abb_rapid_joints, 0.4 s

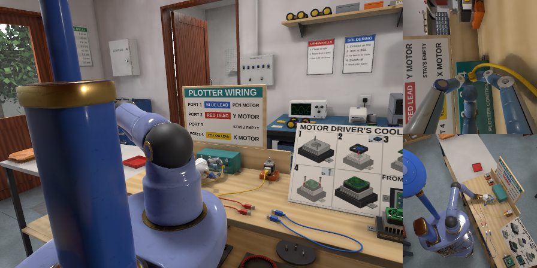R joints -66 78 -32 100 -93 53 30, 608 151 56, 89 -45 -11, 15 51 -85, 13, tips 0 -3 141, 19 10 146, 18 -10 95. Torso joints 579. Base. Camera -386 -362 485, 83 51 -24, 51 -86 -6
MoveAbsJ [-65.9,78.1,-31.6,100.1,-92.9,52.8,30.0], vmax, fine, tool0;
g_MoveTo 13.4;
Set_thumb [0.0,-3.1,140.6];
Set_index [18.6,9.6,145.6];
Set_middle [17.6,-9.9,94.9];
Set_torso [579.2];
Set_base [0.0,0.0,0.0];

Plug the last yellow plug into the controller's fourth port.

MoveAbsJ [-59.9,77.1,-25.7,85.7,-72.7,60.1,22.2], vmax, fine, tool0;
g_MoveTo 0.0;
Set_thumb [0.0,8.0,132.2];
Set_index [-2.1,-2.5,134.1];
Set_middle [17.5,-9.8,94.9];
Set_base [-0.1,0.0,0.0];
